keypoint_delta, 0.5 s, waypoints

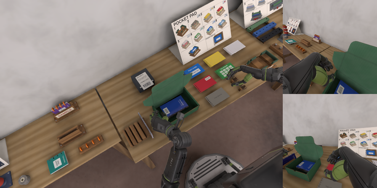R 348 867 495, -73 65 -21, -48 -26 84, 25, tips 15 27 125, 21 67 125, 4 67 125, -12 68 122, -28 69 109. L -34 901 348, 4 67 74, 98 10 -15, 15, tips 15 -32 124, 21 -61 125, 4 -61 125, -13 -62 122, -28 -64 109. Base. Camera 1070, -13 88 46, 99 15 0

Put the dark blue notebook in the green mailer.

R500500500t500500500i500500500m500500501r500500500l500500500 L486507488448496509460512478t500500500m500500500r500500500 B500500500
